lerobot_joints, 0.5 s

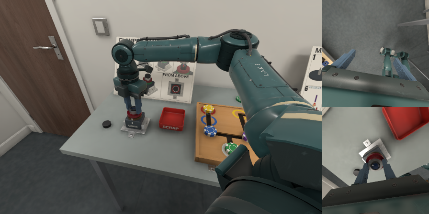R joints 104 45 -103 93 100 -87 118, 495 -227 943, 0 0 -100, -94 -34 1, 39. L joints -7 116 22 111 119 -93 29, 356 374 1073, 0 0 -100, 0 -100 0, 110. Torso joints 340. Base. Head -37 38. Camera 98 -52 1280, 62 -48 -62, -61 -79 0
{"right_j1.pos": 103.8, "right_j2.pos": 44.7, "right_j3.pos": -102.7, "right_j4.pos": 93.4, "right_j5.pos": 99.6, "right_j6.pos": -86.8, "right_j7.pos": 117.7, "right_grip.pos": 35, "left_j1.pos": -6.9, "left_j2.pos": 116.2, "left_j3.pos": 22.4, "left_j4.pos": 111.5, "left_j5.pos": 119.4, "left_j6.pos": -93.0, "left_j7.pos": 29.1, "left_grip.pos": 100, "t1.pos": 339.7, "forward.pos": 0.0, "left.pos": 0.0, "turn_left.pos": 0.0, "pan.pos": -37.5, "tilt.pos": 38.1}

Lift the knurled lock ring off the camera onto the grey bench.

{"right_j1.pos": 102.9, "right_j2.pos": 44.9, "right_j3.pos": -101.3, "right_j4.pos": 93.6, "right_j5.pos": 98.8, "right_j6.pos": -87.6, "right_j7.pos": 65.6, "right_grip.pos": 24, "left_j1.pos": -6.8, "left_j2.pos": 116.1, "left_j3.pos": 22.3, "left_j4.pos": 111.5, "left_j5.pos": 119.4, "left_j6.pos": -93.0, "left_j7.pos": 29.1, "left_grip.pos": 100, "t1.pos": 339.8, "forward.pos": 0.1, "left.pos": 0.0, "turn_left.pos": 0.0, "pan.pos": -37.3, "tilt.pos": 38.1}
